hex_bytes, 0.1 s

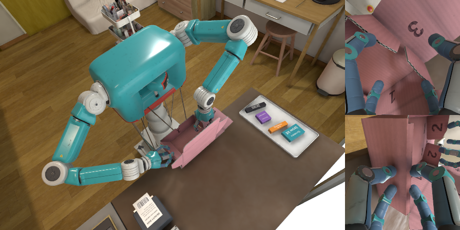R -149 912 392, 66 55 52, 74 -59 -32, 29, tips 0 -21 123, 21 0 123, 0 22 123, -21 0 123. L 34 898 537, -1 100 0, 77 1 64, 91, tips 0 52 123, 53 0 123, 0 -52 123, -52 0 123. Base. Camera 1739, -12 82 55, 99 14 0

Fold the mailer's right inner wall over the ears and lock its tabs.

8128117F6800800800E548008008008008008008007F07FF8008008008047FE81280080080047E800800800800800800800800800800800800800800800
